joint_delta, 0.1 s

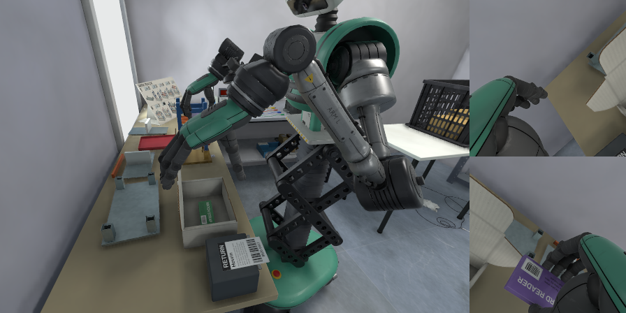R joints 76 19 -72 115 40 -99 72, 428 62 283, 2 0 -100, 98 19 2, 44, tips 16 17 124, 21 77 125, 4 77 125, -12 76 121, -27 73 110. L joints 0 45 41 124 58 -99 0, 382 449 302, 0 0 -100, -100 0 0, 96, tips 15 12 123, 21 -106 124, 4 -106 125, -13 -107 122, -28 -104 102. Torso joints 285. Base. Camera 361 753 501, -7 -88 -47, -100 6 4

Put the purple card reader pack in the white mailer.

R479432443453446515544485t501514498i500492499m500496499r499497499l500500500 L500500501500501499500500 B500500500
